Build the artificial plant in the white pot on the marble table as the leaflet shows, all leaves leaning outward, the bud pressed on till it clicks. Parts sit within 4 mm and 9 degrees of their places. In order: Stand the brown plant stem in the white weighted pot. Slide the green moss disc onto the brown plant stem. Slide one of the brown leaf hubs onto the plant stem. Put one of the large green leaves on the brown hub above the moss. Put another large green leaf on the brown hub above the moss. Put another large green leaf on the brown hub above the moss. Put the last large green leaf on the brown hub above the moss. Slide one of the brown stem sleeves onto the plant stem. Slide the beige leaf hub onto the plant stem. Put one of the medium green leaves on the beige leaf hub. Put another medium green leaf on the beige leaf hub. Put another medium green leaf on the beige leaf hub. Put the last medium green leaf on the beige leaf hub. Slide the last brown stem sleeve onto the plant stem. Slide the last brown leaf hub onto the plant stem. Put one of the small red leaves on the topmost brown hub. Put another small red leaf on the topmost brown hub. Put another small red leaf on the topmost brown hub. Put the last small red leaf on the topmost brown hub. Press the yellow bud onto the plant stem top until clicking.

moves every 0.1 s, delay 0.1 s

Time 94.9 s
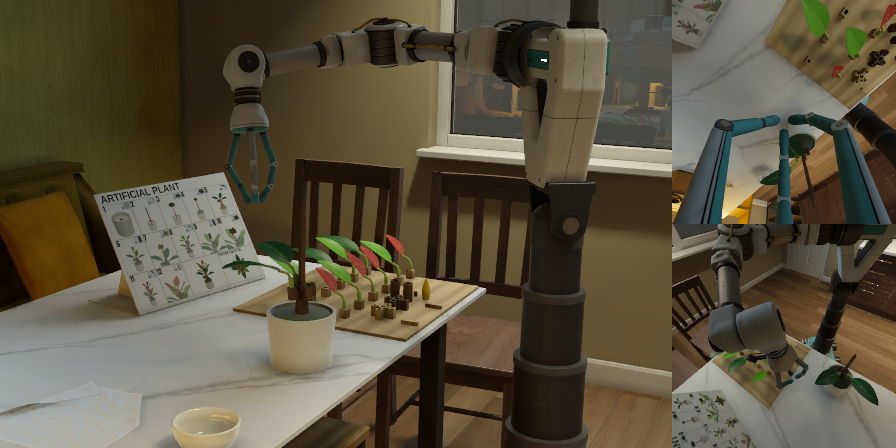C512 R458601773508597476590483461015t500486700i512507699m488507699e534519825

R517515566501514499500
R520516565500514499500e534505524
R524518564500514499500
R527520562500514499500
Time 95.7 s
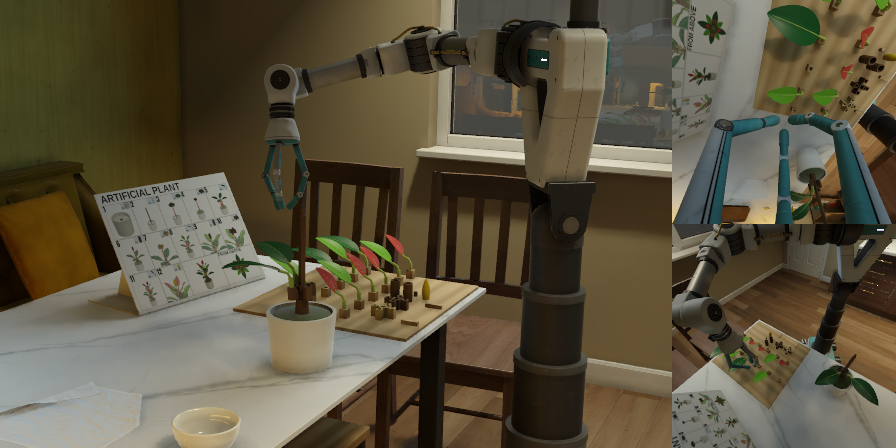C512 R472614814502597475573481435015t500486700i512507699m488507699e556523839

R540524553500514499500
R542525551500513499500
R544525550499513499500
R546526549499512499500
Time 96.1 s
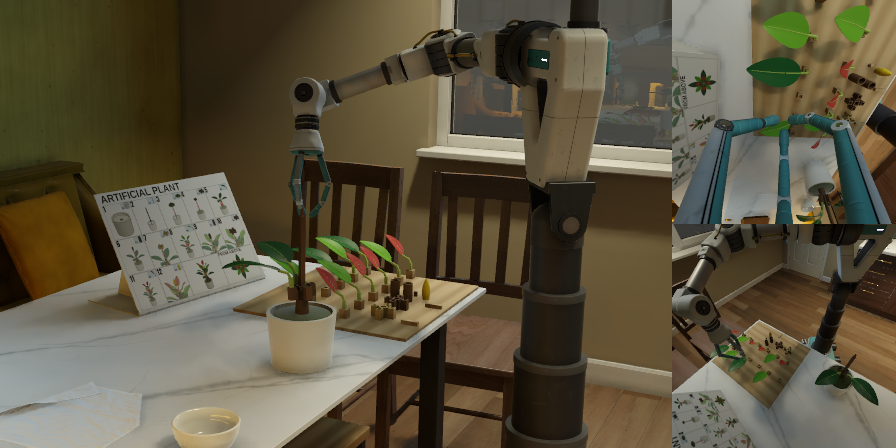C512 R485623833499596474562480424015t500486700i512507699m488507699e570524844

R547526547500510499500
R548527545500507499500
R548527543
R548527542
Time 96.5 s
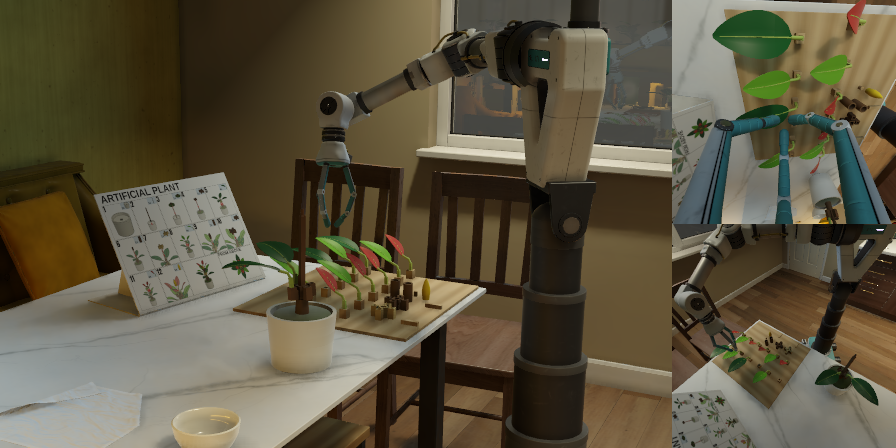C512 R500633849498596473553478418015t500486700i512507699m488507699e581525847

R546526539
R543524535
R538522531
R532519525
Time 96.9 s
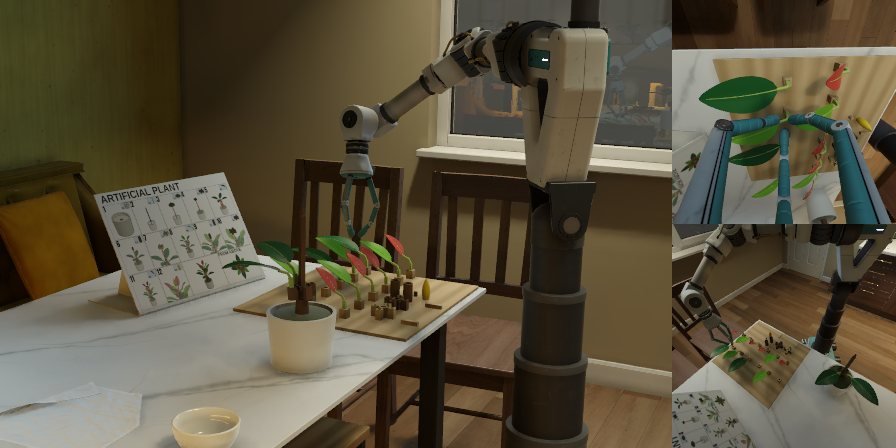C512 R517643864498596473552478418015t500486700i512507699m488507699e587524848

R526515520
R521513516
R517512513
R514510511
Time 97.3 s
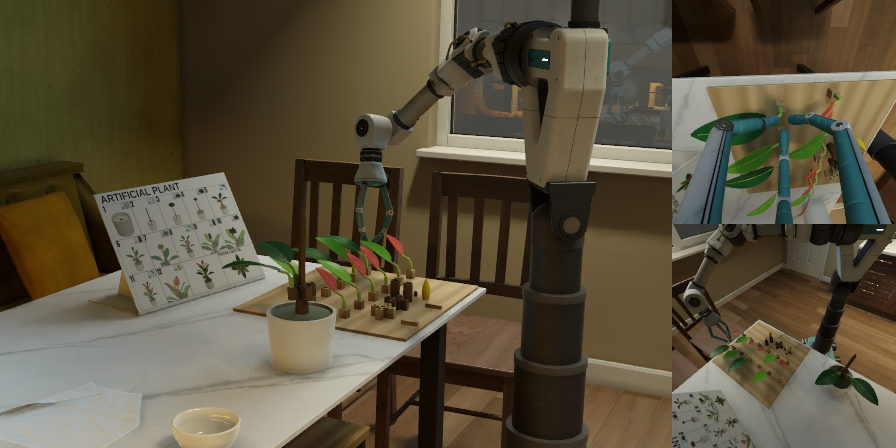C512 R524649871497596473552478418015t500486700i512507699m488507699e587525848

R509506506
hold
hold
hold
